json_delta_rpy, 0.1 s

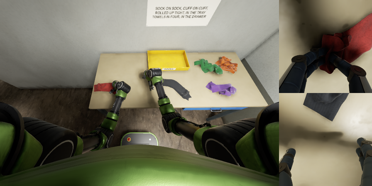R 604 -73 877, 0 0 -100, -86 -51 0, 126, tips 0 -75 145, 12 74 147, -12 74 147. L 544 206 849, 18 20 -96, 65 71 27, 1, tips 0 13 146, 12 -6 148, -12 -5 147. Base. Head 0 63. Camera 97 0 1674, 45 0 -89, 0 -100 0

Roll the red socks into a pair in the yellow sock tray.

{"left": {"position": {"x": 1.5, "y": 1.8, "z": 3.7}, "rotation": {"roll": -2.4, "pitch": 2.2, "yaw": 0.8}, "grip": 0.00}}
